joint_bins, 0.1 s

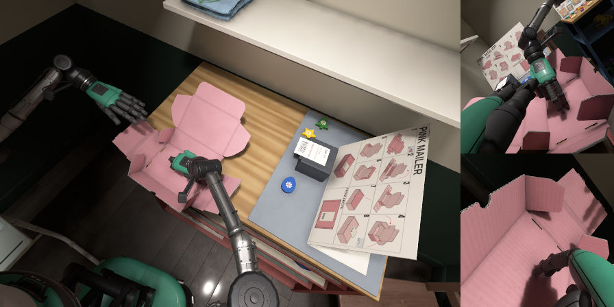R joints 97 54 -97 97 108 -46 -48, 549 -138 866, 17 -1 -99, 21 98 3, 96, tips 17 -10 122, 23 99 126, 6 106 125, -10 40 66, -21 39 60. L joints 84 26 -50 50 113 -91 -74, 608 112 983, -4 -33 -94, 11 94 -33, 30, tips 56 -104 75, 27 -144 97, 4 -153 102, -18 -144 97, -40 -123 85. Torso joints 206. Base. Camera 250 -365 1640, 49 12 -87, 33 -94 6

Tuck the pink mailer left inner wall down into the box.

128 128 128 128 128 128 128 219 128 128 128 128 128 128 128 128 128 128 128 128 128 128 128 140 112 126 107 125 123 125 80 128 128 128 128 128 128 128 128 128 128 128 128 128 128 128 128 128 128 128
